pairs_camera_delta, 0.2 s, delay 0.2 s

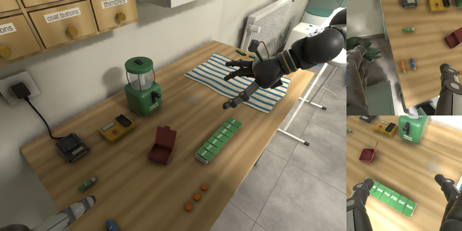R 168 -78 564, -73 34 60, 20 -72 66, 111, tips 0 -66 145, 23 102 129, 0 63 147, -23 102 129. L -206 182 294, -13 22 97, 85 -48 22, 126, tips 0 76 145, 23 -74 147, 0 -74 147, -23 -74 147. Camera 511, 0 -71 -70

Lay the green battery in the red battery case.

R: position x=-72 y=+33 z=-19 rotation rx=+1.0 ry=-2.7 rz=-4.6 grip=-26 thumb thumb_x=+0 thumb_y=+11 thumb_z=+0 index index_x=+0 index_y=+0 index_z=+0 middle middle_x=+0 middle_y=-17 middle_z=+0 ring ring_x=+0 ring_y=+0 ring_z=+0 | L: position x=+0 y=+0 z=+0 rotation rx=+0.1 ry=+0.0 rz=+0.0
